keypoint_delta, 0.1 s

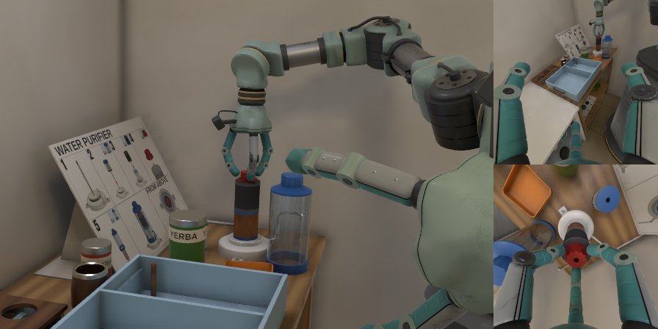R 17 311 1287, 0 100 0, -18 0 98, 40, tips 0 -27 146, 24 14 147, -24 14 146. L 108 143 435, -37 28 89, 83 -34 45, 142, tips 0 82 147, 71 -41 147, -71 -41 147. Base. Camera 498, 1 22 97, 100 -4 0

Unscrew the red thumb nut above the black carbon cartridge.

R500500500462499501540499499t500500500i500500500m500500500 L500500500500500500500500500 B500500500
